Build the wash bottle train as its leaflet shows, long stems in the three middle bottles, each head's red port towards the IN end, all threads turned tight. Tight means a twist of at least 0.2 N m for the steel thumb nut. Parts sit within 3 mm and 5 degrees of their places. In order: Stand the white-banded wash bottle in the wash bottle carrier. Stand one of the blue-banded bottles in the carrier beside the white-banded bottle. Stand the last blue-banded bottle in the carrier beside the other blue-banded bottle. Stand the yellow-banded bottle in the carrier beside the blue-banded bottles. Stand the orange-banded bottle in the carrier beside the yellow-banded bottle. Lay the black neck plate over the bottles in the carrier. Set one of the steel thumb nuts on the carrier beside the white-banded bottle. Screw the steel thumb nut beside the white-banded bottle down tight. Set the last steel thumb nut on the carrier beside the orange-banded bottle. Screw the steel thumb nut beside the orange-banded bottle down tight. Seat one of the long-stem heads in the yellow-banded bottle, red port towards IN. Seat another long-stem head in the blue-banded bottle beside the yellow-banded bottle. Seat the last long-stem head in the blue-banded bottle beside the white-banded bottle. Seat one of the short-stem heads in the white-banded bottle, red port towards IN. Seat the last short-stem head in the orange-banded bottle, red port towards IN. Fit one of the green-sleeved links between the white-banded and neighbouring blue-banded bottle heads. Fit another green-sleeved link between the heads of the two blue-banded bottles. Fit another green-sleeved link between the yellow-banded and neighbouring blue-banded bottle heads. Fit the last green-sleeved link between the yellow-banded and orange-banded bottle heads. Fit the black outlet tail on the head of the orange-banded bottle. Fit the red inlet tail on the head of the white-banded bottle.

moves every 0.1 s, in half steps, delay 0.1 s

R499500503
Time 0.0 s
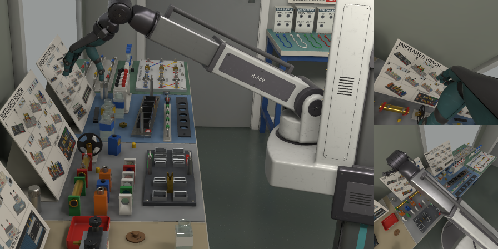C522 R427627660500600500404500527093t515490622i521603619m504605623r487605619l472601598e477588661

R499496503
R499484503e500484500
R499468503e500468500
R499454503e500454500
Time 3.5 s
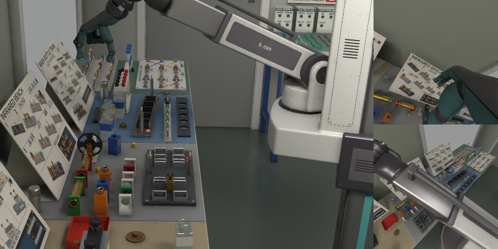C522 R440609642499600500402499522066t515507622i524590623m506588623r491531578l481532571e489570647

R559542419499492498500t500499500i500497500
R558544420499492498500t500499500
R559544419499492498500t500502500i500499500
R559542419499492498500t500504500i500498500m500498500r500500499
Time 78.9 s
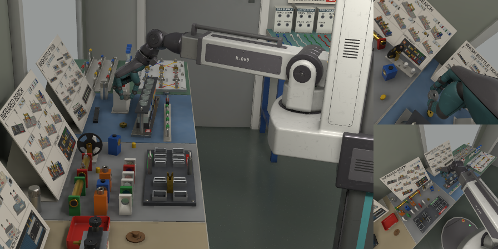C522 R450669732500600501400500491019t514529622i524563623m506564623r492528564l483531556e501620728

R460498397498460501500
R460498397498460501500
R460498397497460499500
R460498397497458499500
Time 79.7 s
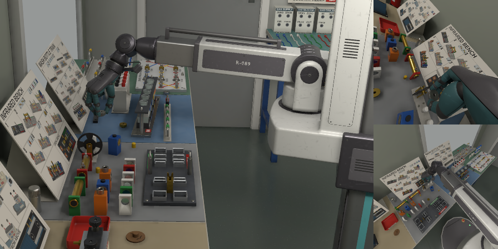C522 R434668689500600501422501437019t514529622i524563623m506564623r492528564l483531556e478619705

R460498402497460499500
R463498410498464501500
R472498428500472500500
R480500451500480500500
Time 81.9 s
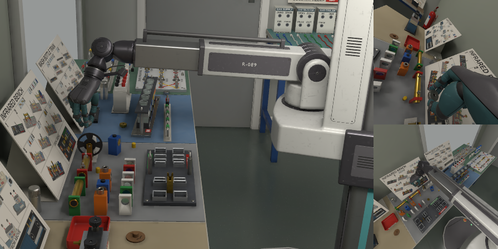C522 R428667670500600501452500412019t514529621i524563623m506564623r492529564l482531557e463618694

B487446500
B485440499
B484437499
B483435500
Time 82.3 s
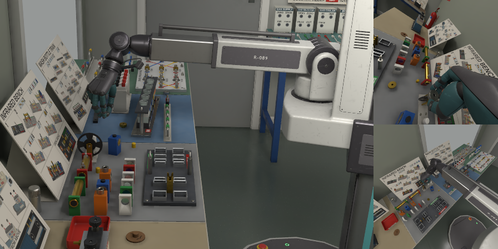C522 R440667691500600501452500412019t514529621i524563623m506564623r492529564l482531557e474618714

B483434500
B484436500
B485439500
B486444500
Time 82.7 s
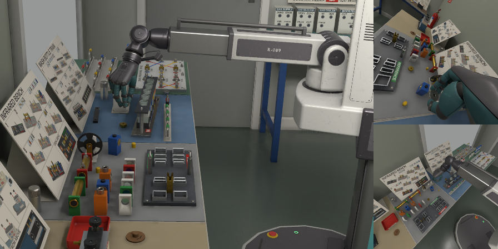C522 R454667715500600500452500412019t514529621i524563623m506564623r492529564l482531557e488619738

B487450499
B489458500
B491467500
B494477500
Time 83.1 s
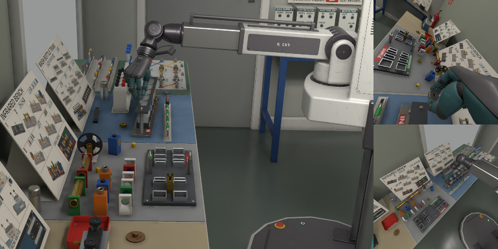C522 R465667734500600500452500412019t514529621i524563623m506564623r492529564l482531557e499619758

B497488500
hold
hold
hold
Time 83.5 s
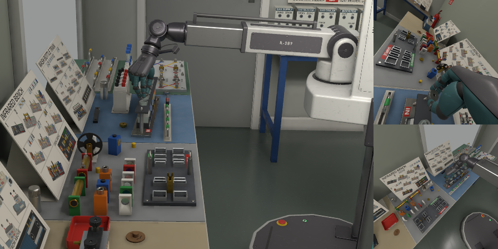C522 R467667737500600500452500412019t514529621i524563623m506564623r492529564l482531557e502619763

hold
hold
R496510500
R489522498499500503500
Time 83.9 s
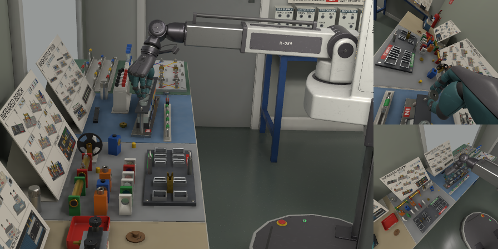C522 R467667737500600501452500412019t514529621i524563623m506564623r492529564l482531557e502619763

R492532498
R497534502
R499522503
hold
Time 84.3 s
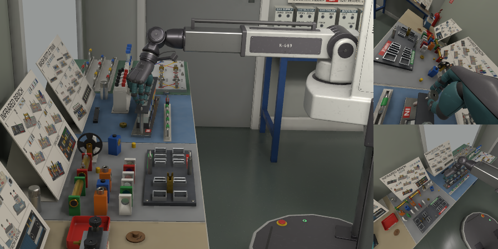C522 R465674737499600500452500412019t514529621i524563623m506564623r492529564l482531557e501624763

hold
hold
R499500503500496500500
R499500503500492500500
R498502501499488498500
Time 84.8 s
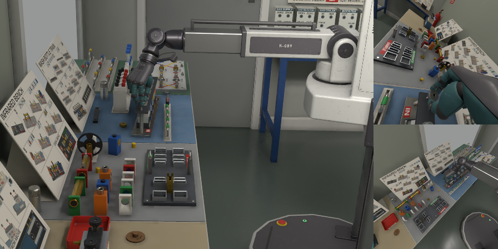C522 R465674737498600501453500412019t514529621i524563623m506564623r492529564l482531557e501625763

R500502500499486498500
R498502501499484498500
R499502503500486500500
R499502503500486500500t502508498m500495498l501500501
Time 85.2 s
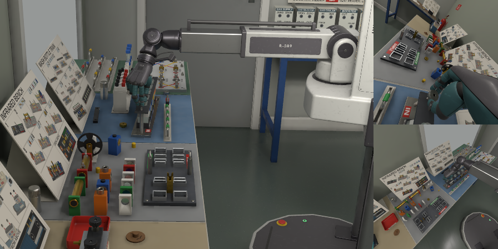C522 R465675736499600500463500407019t514529621i524563623m506564623r492529564l482531557e498625763

R501500502500488500500
R498500501499488498500
R498502501499490498500
R499506503
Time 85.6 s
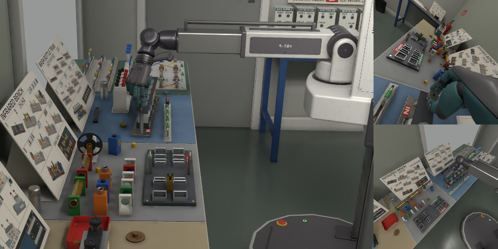C522 R465675736500600500471500404019t515529622i524563623m506563623r492529564l483531557e495626764

R501510502500498500500
R501514502
R499514503
R499508503
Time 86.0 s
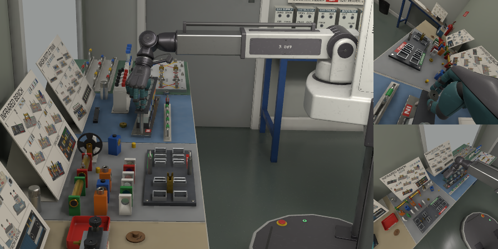C522 R465678736500600500473500404019t515529622i523563623m506563623r492529564l483531557e494627764

Rt500508498
Rt500510498
Rt500511497i499495499m500494498
R499502503500508500500t501512497l501500500
R499502503500548500500
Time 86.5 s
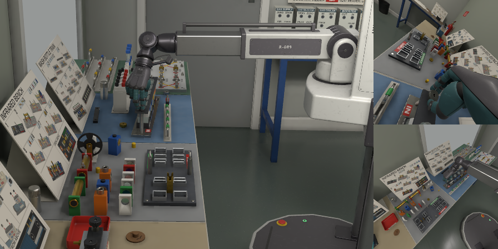C522 R465678736500600500472500404019t515529622i523562623m506563623r492529564l483531557e494628764

R499502503500594500500
R500502504498618501500
R500502504498624501500
R500502504498622501500
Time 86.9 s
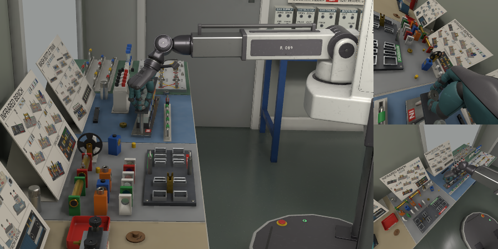C522 R465678736500600499419500441018t514530622i524563623m506564623r492529564l483531557e508628759

R502502503501620502500
R502502503501618502500
R499502503501618502500
R499502503501620502500i499493498m500492497
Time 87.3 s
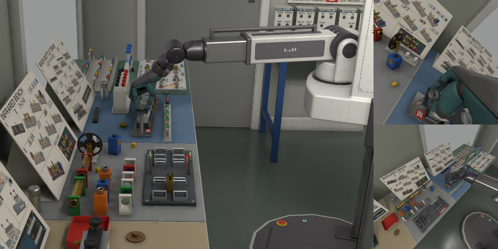C522 R465678736499600498403500523018t515530622i524564623m506564623r492529564l483531557e518628742

R500502504502622499500
R500502504502624499500
R502502503502624499500t500509498i498494499m500494498r500500499
R502502503502624499500t500504499i499498500m500498499
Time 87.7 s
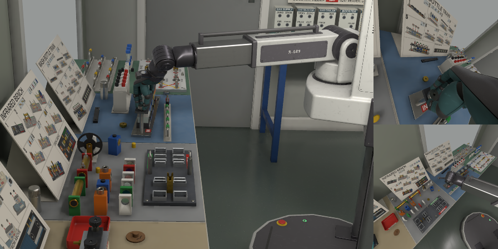C522 R465678736498600499455500589018t516530622i524563623m506563623r492529564l483531557e508628723

R501502502499622498500t499500500i500501500m500501500r499500500l499500500
R501502502501584497500t499500500r499500500l499500500
R499500503501536497500i500501500m500502501r499500500l501500500
Rt501500499m500502500r501500500l501500500
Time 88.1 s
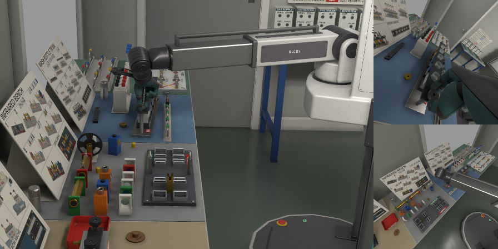C522 R465679736498600500523501597021t514528622i524565623m506564623r492529564l482531556e489628716

Rt501498499i500502500m500503500
R499500503502500499500t501497500i500503500m500504500
Rt501497500i500503500
R498500501500478500500
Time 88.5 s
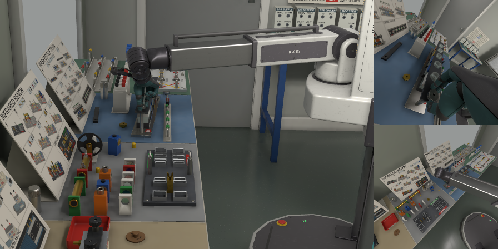C522 R465679737498600501524500597027t515526622i524567623m506568623r493529564l483531556e487629716

R498500501500432500500t500501500m500501500r499500503l500501504
R499498503502396499500t500501500i500501500r499501506l500500506
R499496503502380499500l500500509
R499498503500376500500l500499508
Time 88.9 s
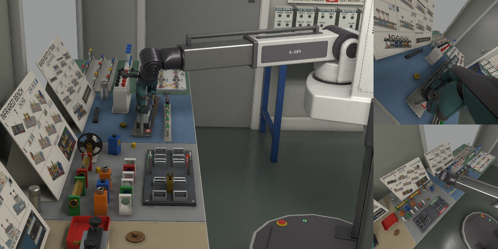C522 R465679737499600500472499596029t515525622i524569623m506569623r492530569l482531561e498629717

R501498502500376500500r500500506l500501507
R501498502500378500500r500500505l500501506
R501498502499380503500i499500500r500500505l500502504
R501498502498382501500r499501503
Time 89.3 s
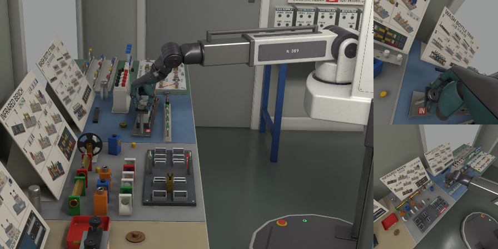C522 R465678736501600501408500539029t515525622i524569623m506569623r492530576l482531569e515628732

R499498503498382501500l500501502
R498498504498382501500
R498498504498380501500
R498498504497378499500t500502500i500496500m500497500
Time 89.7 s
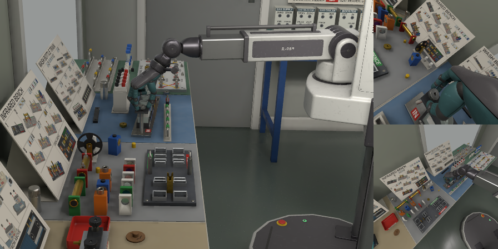C522 R465678736500600502410501456029t515525622i523569623m506569623r491531578l481532571e515628751

R498498504496376498500t500505500i500493500m500494500l501500500
R498496504496404500500i500493499
R498498504496494500500t500504500i500495499m500500499
R501500502497578499500t500501500i500498500m500498499
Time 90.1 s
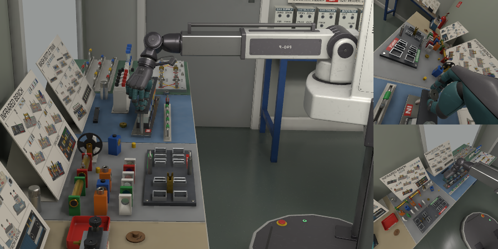C522 R465678737498600501461500408021t516529622i524565623m506565624r491531578l482532570e499628763

R504498502499616498500t500505498i499496499m500496498r500500498l501500499
R501498502500622500500t501509497i499494499m500492498r501499496l501499496
R499500503499622503500t501511496i499492498m500490497l502499496
R499498503499618503500t500509497r500499496l502499496
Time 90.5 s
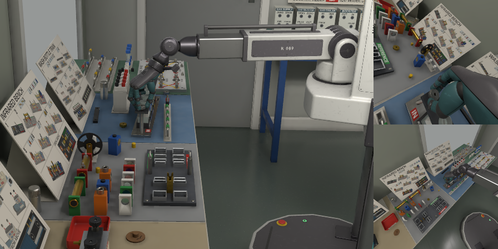C522 R465678736501600501406501465019t516531621i524564623m507567623r492531576l482532568e513628754

R499498503501616502500m499491497r500499496l502500496
R499498503501618502500r500499496l501499496
R499498503501622502500r500499496l501499496
R499498503503624501500r500499496l501499496
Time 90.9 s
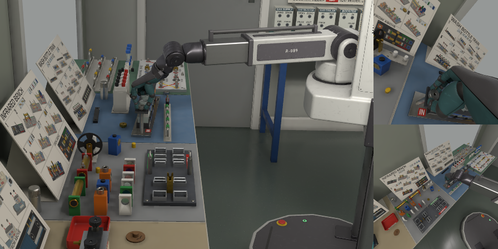C522 R465678736499600499411500547018t516532621i525564623m506566623r492529572l483531563e517628735

R499498503503624501500r500499496
R499498503502624499500t500507498i499495499m500494498
R499498503500622500500t500503500i500499500m500498500r500500501l500500501
R499498503502606499500t500501500i500501500m500501500r500501502l500500502
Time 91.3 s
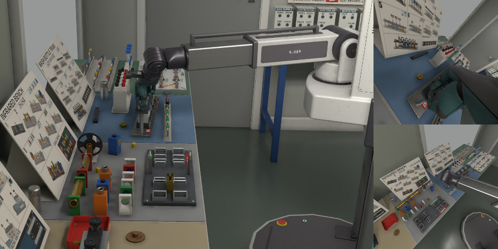C522 R465678736499600500482500598019t516531621i525563623m506565623r492528569l484530559e501628718

R501498502501524497500t500500499m500501500
R501500502501434497500t500500499i500501500m500502500
R504500502499386498500t500499500i500501500
R502500503500376500500t500498500i500503500m500503500
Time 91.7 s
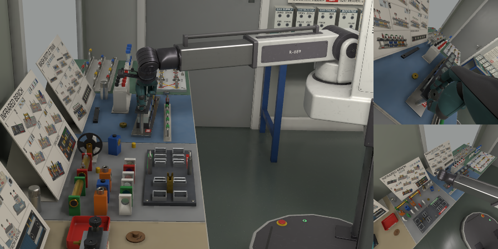C522 R465678736500600500481500598022t517529621i525565623m506567623r492529571l484530561e495628716

R502500503500376500500t500498500i500503500
R501500502500376500500
R501498502499376503500r500500501l500500502
R500498504499380503500t499499500i499501500r499501503l499501504
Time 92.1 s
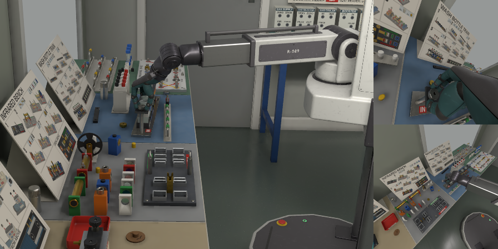C522 R465679736501600501412501547027t516527621i525569623m506570623r492529571l484530561e514628730

R500498504498382501500l499501505
R498498504498382501500r500501503l500501503
R498496504497380502500r500501503l500501502
R496498505497378502500i500499500m500497500r500501503l500502506
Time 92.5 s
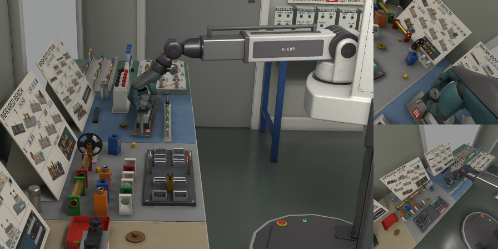C522 R466679736501600502406501465028t516526621i524569623m506570623r492530575l483531565e516628749

R496498505496376500500t499503501i500495500m500494500
R495498503497378499500m500498499
R497496502497416499500t500504500i500494499m500500499
R499496503497464499500t500505500i500499500l500500501
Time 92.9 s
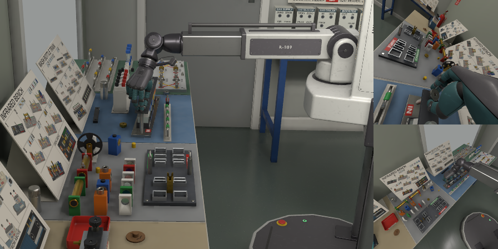C522 R465679737499600502465501406023t515528622i524566623m506567623r491532578l482532570e499628763

Rt500501500i499499500m500499500
R499498503498498501500t500505498i499497499m500496499r500499498l500500499
Rt501506498i499495499m500495499r500499496l501499497
Rt501507498i499495499l501499496
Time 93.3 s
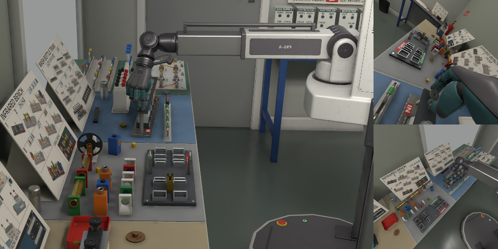C522 R465678737499600501473500404021t515530622i524565623m506567623r491531578l482532570e495628764

R499500503500504500500t501508498i499495499m500496499r500499496l502499496
R499500503500540500500r500499496l502500496
R499500503500588500500i499494499r500499496l502500496
R501500502500616500500t501508497r500499496l501499496
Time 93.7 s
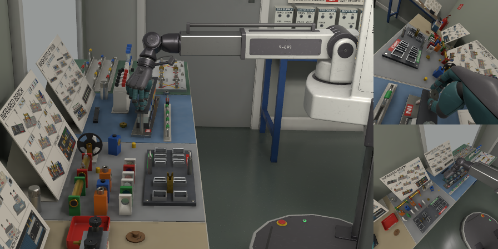C522 R465678737499600501455501411020t515531622i524565623m506566623r492530573l483531564e498628763

R501500502498622501500t501509497i499493499m500496499r500499496l500499496
R499500503499620503500t502510496m500495498r500499496
R499500503501618502500t502510497i499492498m500494498r500499496l500500498
R501500502501618502500r500499496l501501498
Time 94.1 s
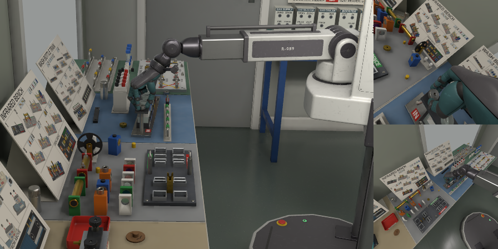C522 R465678736500600500403500477019t515532621i524566623m506566623r492529569l483530560e515628752

R499500503501618502500t501509497r500500496
R499500503503618501500
R499500503503622501500
R498500501503624501500t500509497r500500497l500500499
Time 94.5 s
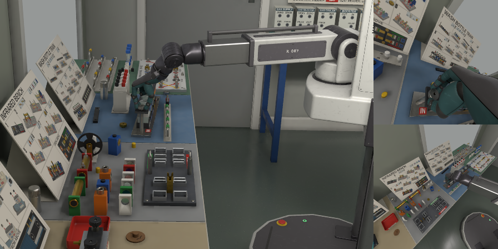C522 R465679736500600499419500558019t516531621i525566623m506565623r492529566l484531557e516628732

R497500502503624501500m500496498
R497500502502622499500t500505499i499497500m500499500r500500499
R498500504499622498500t501501500i500501500m500501500r500500501l500500501
R499498503499560498500t501500500i500502500
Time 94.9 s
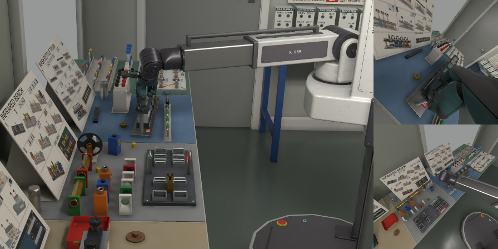C522 R465678736498600500495499600020t514530622i524565623m507565622r492528565l483531556e498629717

R499500503501466497500m500502500
R502500503501400497500t502500500i500502500
R501500502500378500500t501500499i500503499m500502500
R501500502500376500500t500498499m500502500
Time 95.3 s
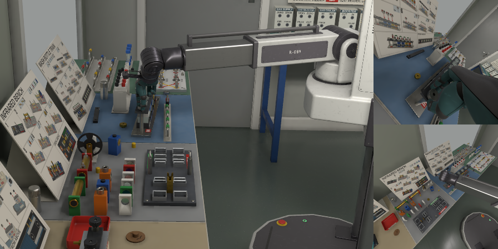C522 R465678736500600501468499595023t516528622i524567623m507567622r492528566l483531557e499628717

R501500502500376500500
R501500502498376501500i500501500
R499498503498378501500m500501500r500500503l500499504
R499498503498382501500l500499505
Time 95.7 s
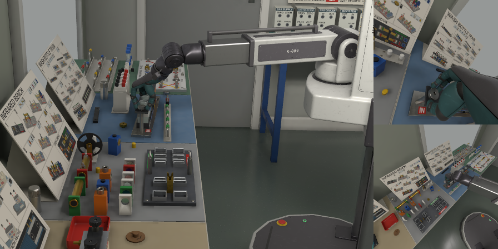C522 R466679736501600501406500535027t516527621i524569623m507569623r492528566l483531557e516628733

R498498504497384502500t500500501r500500503
R497498507497382502500t500499501r500500503
R496498505497378502500r499501503l500501502
R497496502497376499500t499502500i499497500m500501500r499503508l499503509
